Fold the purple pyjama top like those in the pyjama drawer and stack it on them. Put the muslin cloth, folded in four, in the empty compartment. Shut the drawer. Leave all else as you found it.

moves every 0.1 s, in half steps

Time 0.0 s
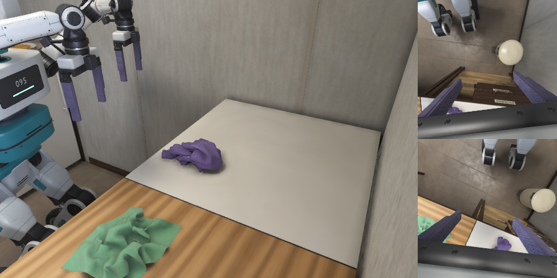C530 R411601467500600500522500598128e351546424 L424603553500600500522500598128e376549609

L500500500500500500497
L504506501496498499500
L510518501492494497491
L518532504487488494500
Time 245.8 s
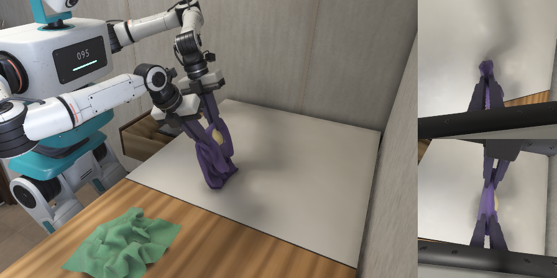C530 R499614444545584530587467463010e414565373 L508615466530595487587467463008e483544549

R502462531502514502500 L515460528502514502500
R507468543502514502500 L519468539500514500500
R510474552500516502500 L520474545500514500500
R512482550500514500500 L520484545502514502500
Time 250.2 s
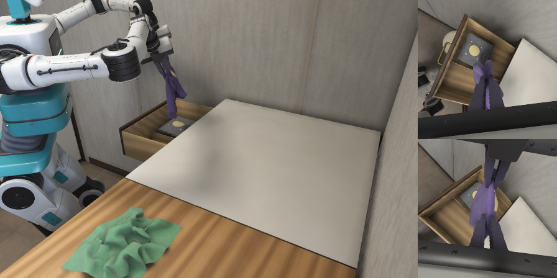C530 R460606555522585548594469511010e446558448 L457606579530595504595470512008e379543624

hold
hold
hold
hold
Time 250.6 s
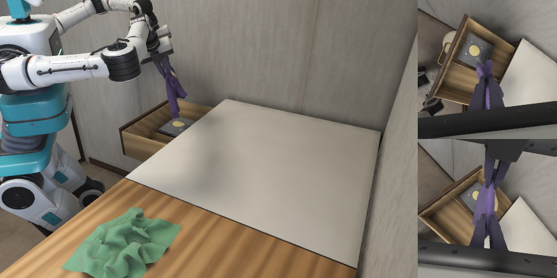C530 R460606556522585548594469511010e446558448 L457606579530595504595470511008e379543624

hold
hold
hold
hold
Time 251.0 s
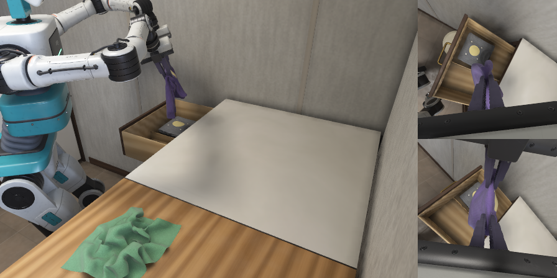C530 R460606556522585548594469511010e446558448 L457606579530595504595470511008e379543624

hold
hold
hold
hold
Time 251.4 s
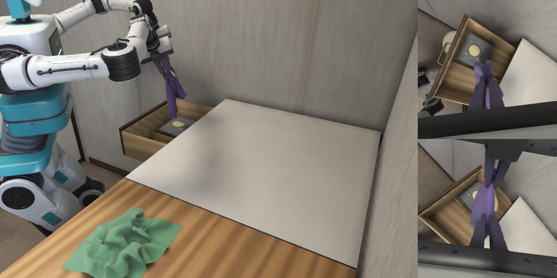C530 R460606556522585548594469511010e446558448 L457606579530595504595470511008e379543624

hold
hold
hold
hold
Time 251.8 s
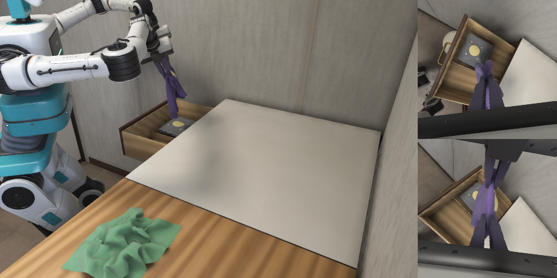C530 R460606556522585548594469511010e446558448 L457606579530595504595470512008e379543624

hold
hold
hold
hold
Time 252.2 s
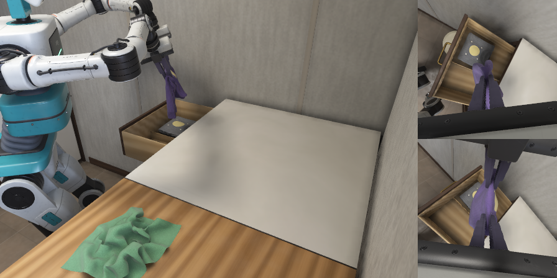C530 R460606556522585548594469511010e446558448 L457606579530595504595470512008e379543624

hold
hold
hold
hold
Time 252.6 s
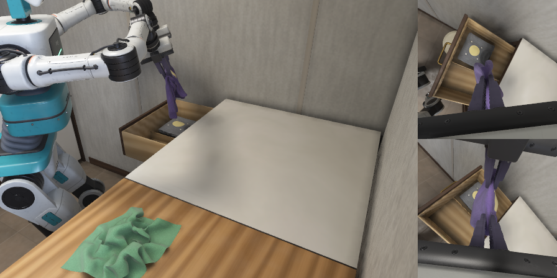C530 R460606556522585548594469511010e446558448 L457606579530595504595470512008e379543624

hold
hold
hold
hold
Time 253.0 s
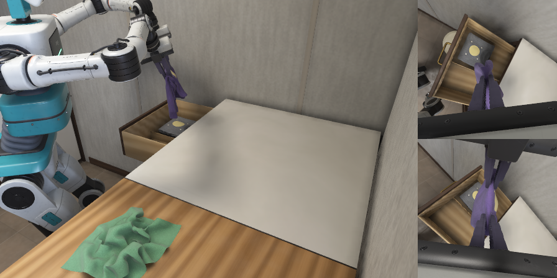C530 R460606556522585548594469511010e446558448 L457606579530595504595470512008e379543624

hold
hold
hold
hold
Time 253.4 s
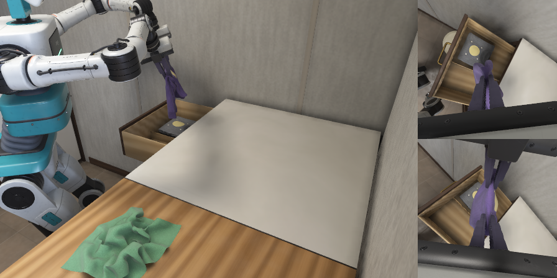C530 R460606556522585548594469511010e446558448 L457606579530595504595470512008e379543624

hold
hold
hold
hold
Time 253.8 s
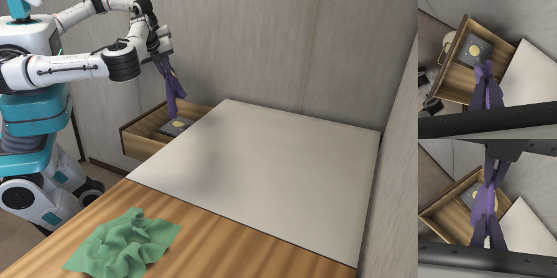C530 R460606556522585548594469511010e446558448 L457606579530595504595470512008e379543624

hold
hold
hold
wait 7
R503500506500506500500 L509500507500504500500e500512500
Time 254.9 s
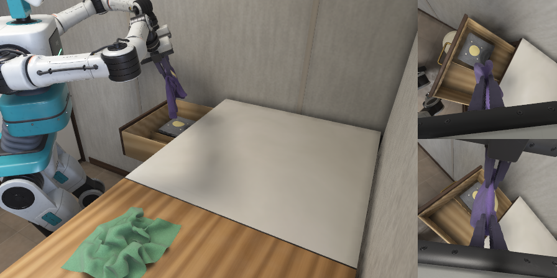C530 R460606556522585548594469510010e446558448 L457606579530595504595470511008e379543624

R508502515500510500500 L520502517500510500500e500514500
R513504526500516500500 L529504526502516500500
R516506530500520500500 L536504531502522500500
R516510530500522498500 L538510531500524500500
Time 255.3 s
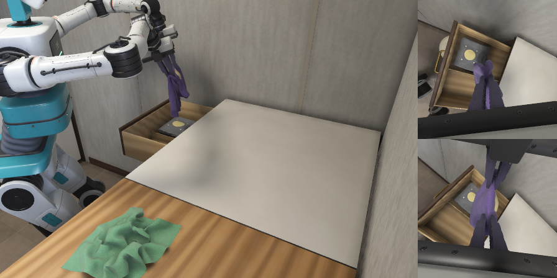C530 R463607561528585545595469498010e446558455 L464607585530595500595470498008e380546624

R516514530502524498500 L538514531500524498500
R517516528502524498500 L537516529502524498500
R517518526502524500500 L535516527502524498500
R515520524502522500500 L533518524500522498500
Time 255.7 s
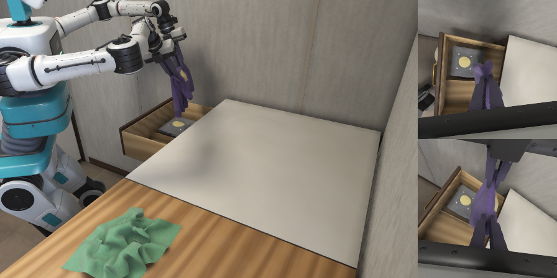C530 R467611567536584540593469480010e444559464 L472611591530595495593470480008e382550623

R515522524500522500500 L531520522500520498500
R513526522500520498500 L528526520502518498500
R513532522500518498500 L528530520502518498500
R513538522502516498500 L528536518502516498500
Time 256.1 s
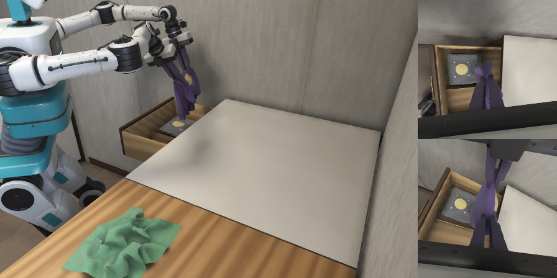C530 R470617573542584535589469467010e442561473 L478617595529595491589469467008e385555621

R512542520502516500500 L526542515502516498500
R510548517502516500500 L524548515502516498500
R510548517502516498500 L523548513502516498500
R508542513500514498500 L517540510502512498500
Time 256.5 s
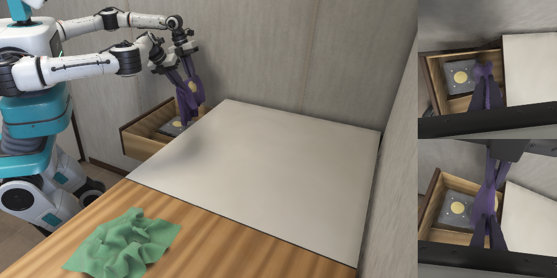C530 R472627577546583530585469457010e440566480 L483627598528595489585470457008e389561618

R507530509500510500500 L513528508500508498500
R501516504 L508514503
L502506500500502500500
hold
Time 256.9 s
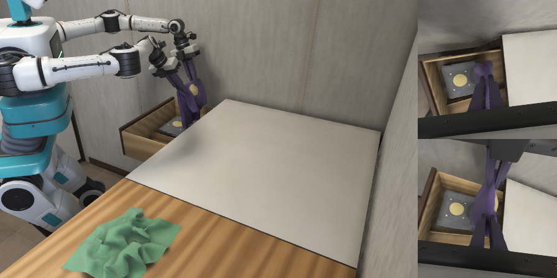C530 R473630578547583529583469454010e439568483 L484630598528595488583469454008e391563617

hold
hold
L500498502
hold
hold
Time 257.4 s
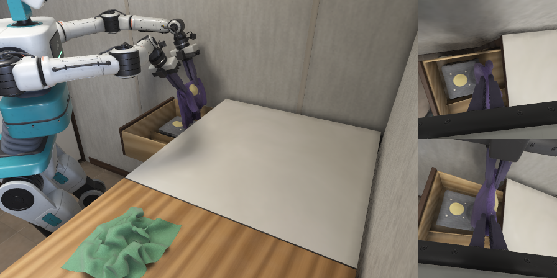C530 R473630578547583529583469454010e439568483 L484630598528595488584469454008e391563617

hold
hold
hold
hold
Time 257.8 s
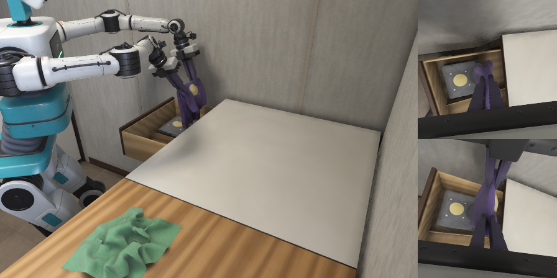C530 R473630578547583529583469454010e439568483 L484630598528595488584469454008e390563617

hold
R500500500
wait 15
R507504495 L506506497
R513510490 L515512492
R520516486 L522518489
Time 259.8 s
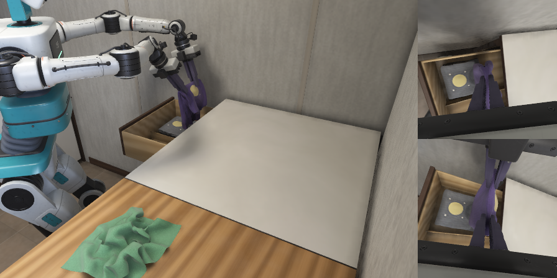C530 R474631577547583529583469454010e439569482 L485631598528595488584469454008e392564616

R522520487 L524520487
R517524492 L517524492
R509526495 L508524497
R500524498 L502524500
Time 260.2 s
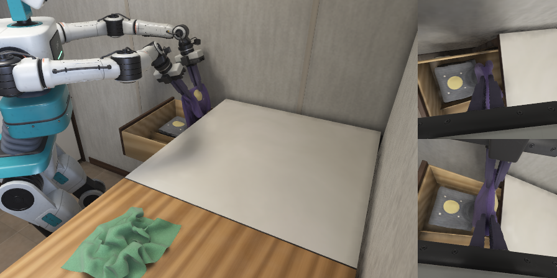C530 R478636575547583529583469454010e439571481 L489636596528595488584469454008e395567612

R498524500 L498524502
R489520505 L491522505
R480514512 L482514512
R472510517 L472510517
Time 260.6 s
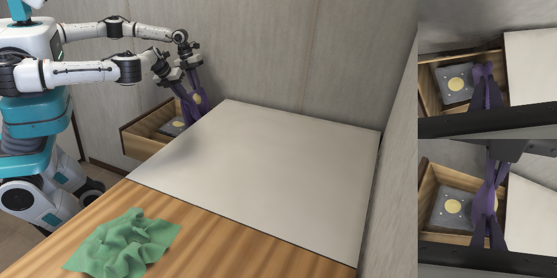C530 R475641576547583529583469454010e439574482 L487641597528595488583469454008e394569614

R465510518 L465510520
R463512517 L465512520
R465514518 L465514520
R467516518 L467516520
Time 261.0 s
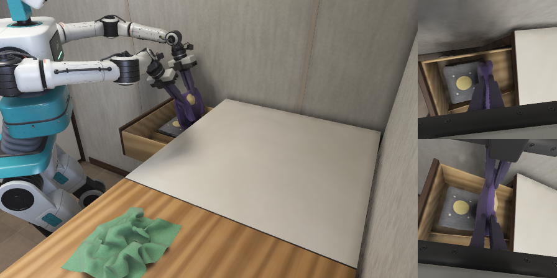C530 R468643580547583529583469454010e436575486 L480643601529595488583469454008e387569621

R467518518 L467520518
R465522518 L467522518
R467522518 L467522518
R472520515 L472520517
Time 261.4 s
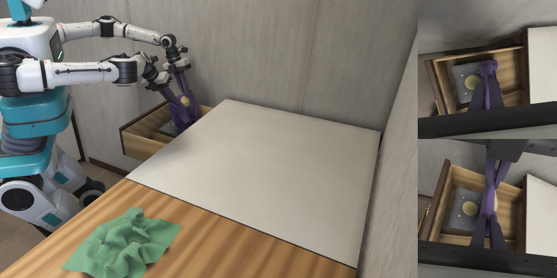C530 R461648584547583529583469454010e433578491 L472648605529595488583469454008e380570626

R481514510 L480516512
R489506507 L489508505
R496502501
hold
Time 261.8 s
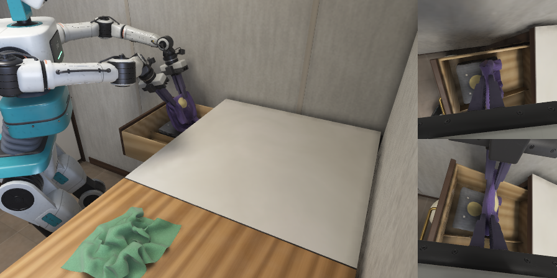C530 R458650586547583529583469454010e432579493 L470650606529595488583469454008e378571628

hold
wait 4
R494506503502500502500 L493506505
R485514508503500504500 L485514510
R476520513505500507500 L476522515
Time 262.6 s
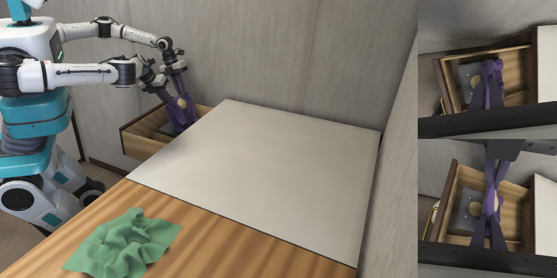C530 R457652586545584530584471454010e432580493 L468651607528595488584469454008e377572629

R472524515507500507500 L474526517
R472528515509500507500 L474528517502500500500e480504512
R472528515507500509500 L474528515e485500510
R476526513505502509500 L476526513502500502500
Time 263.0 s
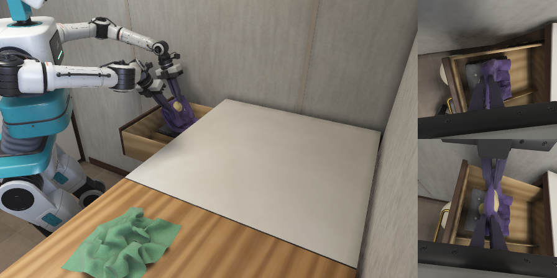C530 R451657590540585535586478453010e430584493 L462657611528595489584470454008e372573632

R478526513505500509500 L478526511501500504500
R483520510503500506500 L485520510
R489516505503500504500 L489514509502500502500
R494508503 L494508503
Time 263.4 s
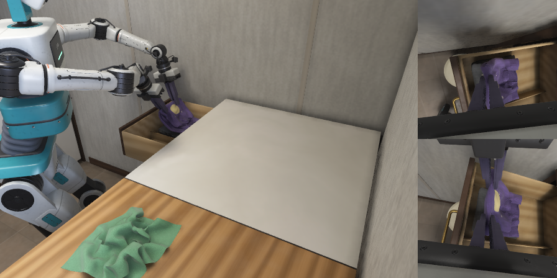C530 R447662592536586537586484452010e429588494 L459662613526596490584472454008e371574633

hold
L500500500
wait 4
R500508498 L500508500
R500524498e500518502 L500524500e502524498
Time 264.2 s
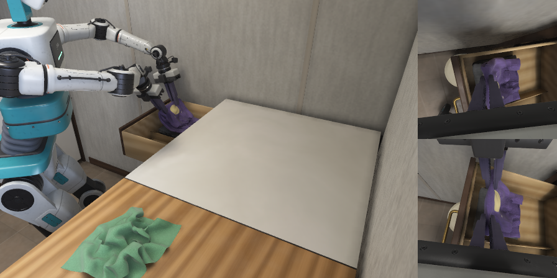C530 R447663592536585537587484453010e429588494 L458663613526596490584472454008e371574632

R500540500e498534502 L500542500e500540498
R500546500e498540502 L502546502e502542498
R498538500e500536502 L502538502e502536500
R498534500e502536500 L500534500e500536500
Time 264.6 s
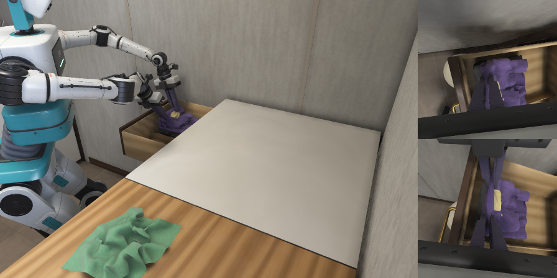C530 R447672592536585537587484453010e428596494 L458672613526596490584473454008e371583632

R500522500e504530499 L500522500e498530502
hold
hold
hold
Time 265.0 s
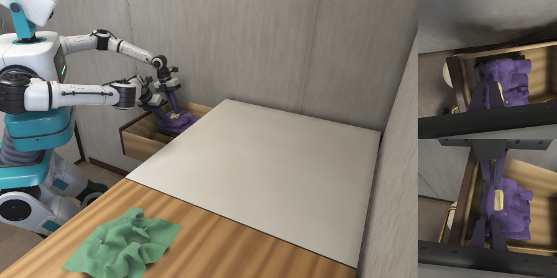C530 R447674592536585538587484453010e429600494 L458674613526596490584472454008e370586633

hold
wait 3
R504504497498502500504 L502502500
R504504497498502500510 L502502500500502500503
R507504495 L504502499502502502500
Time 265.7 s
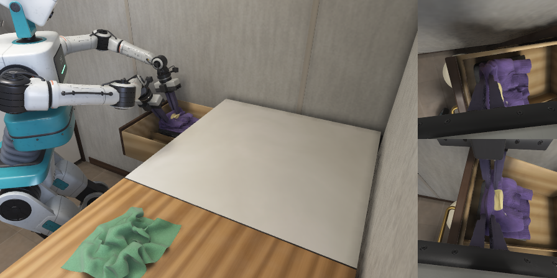C530 R447674592536586537586484452019e429600494 L458675613526596490584472454008e371586632

R507504495 L504500499502502502510
R506502497500500500497 L504500499
R504502497500500500504 L504500499502502502516
hold
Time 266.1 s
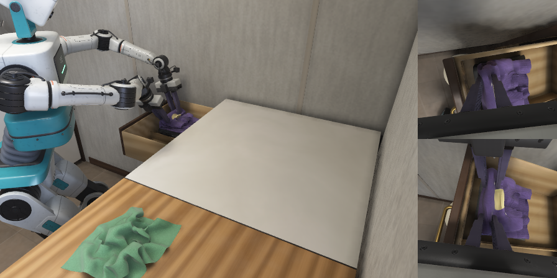C530 R448675591536586537586484452018e429600493 L459675612524597490584474452024e373586631

R502500498500502500510 L502500498502500502504
hold
R502498500 L502498500
hold
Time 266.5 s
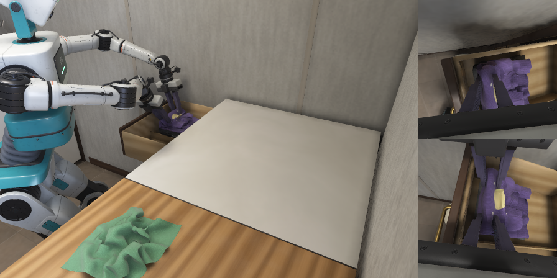C530 R448675591537586537586484451028e429600493 L460674612523597491584476452028e373586631

hold
R500498500500500502500 L498498500500500502500
R498494502 L496494501502500502500
R493488505 L493486505502500502500
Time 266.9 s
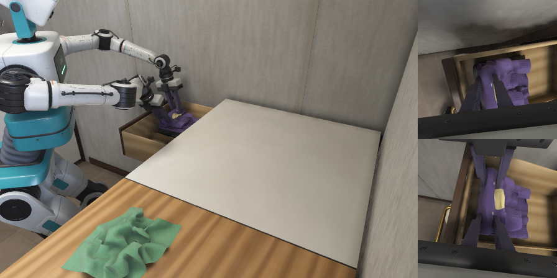C530 R448674591536586537586485451028e429599493 L459674612522597492585477452028e374586631

R485480508 L487480506501500504500
R485474508502500502500 L487476506501500504500
R487472506 L489472507503500504500
R491470505 L491470505
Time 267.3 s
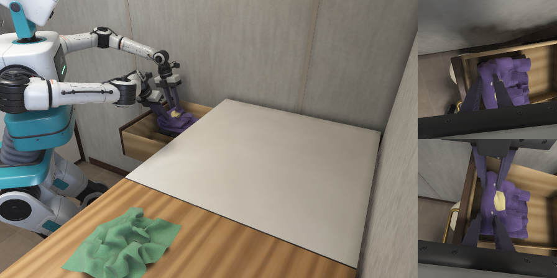C530 R445669593535586537586486451028e430597494 L457668614519598493585480452028e372583632

R493466505 L494468503502500502500
R498464502 L498464502
R504462497 L504462497500500502500
R517458492 L515458492502500502500
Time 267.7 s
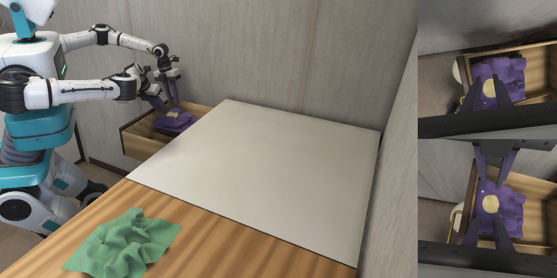C530 R445661593535586537586486451028e431593494 L456661614518598494586481452028e372580632

R524456487 L522458487502500502500
R524462487 L522462485500500502500
R519474490 L518472488500500502500
R511486495 L513486496
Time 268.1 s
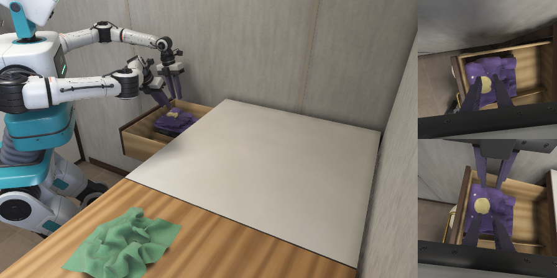C530 R450653590535586537586486451028e434589491 L461653611517598494586483452028e376577629

L504496499
hold
L500500500
R500502498 L502502500
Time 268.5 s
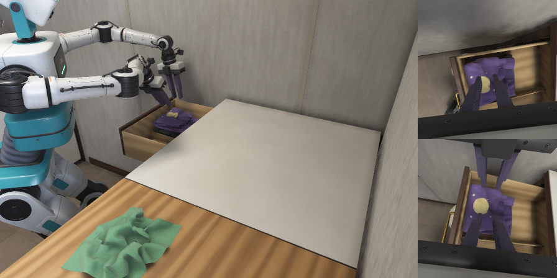C530 R450652590535586537586486451028e434588490 L461652611517598495586483452028e377577629

R511506493 L508504497502500500500
R522510489502500500503 L517510494504500501503
R532516484504500501500 L527516493506500499500
R535520482506500501500 L535522492506500497500
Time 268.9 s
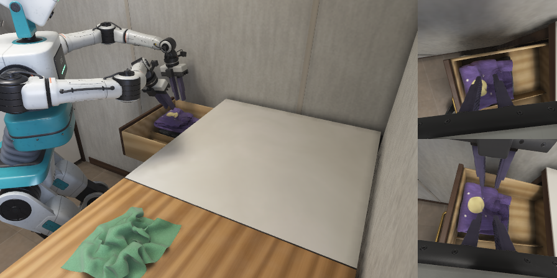C530 R455655587535585539586487451028e436590487 L466655610517598498586484451028e380577626

R535522480506498501500 L535526492506498497500
R533524482506498501504 L531528492506498497500
R528528485 L527530493506498497500
R526530487502500500500 L525532495
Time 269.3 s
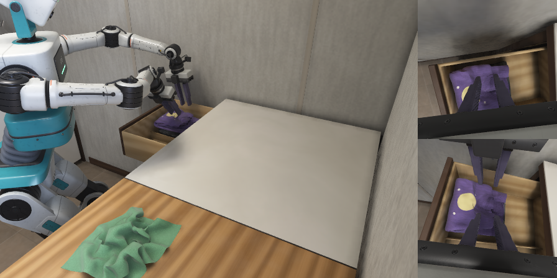C530 R462661584534584542587489451032e438593481 L472661608519598502586485452031e387580621

R524532487502500500500 L521538497502500498500
R520536488 L517540496
R513532492 L513534496
R509526495 L508526499
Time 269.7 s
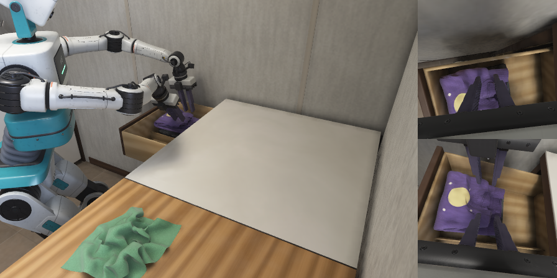C530 R466668582534584543587490451032e438597479 L476669607519598503586485451031e390585617

R504514497 L504514501
hold
hold
hold
R500506500 L500506500
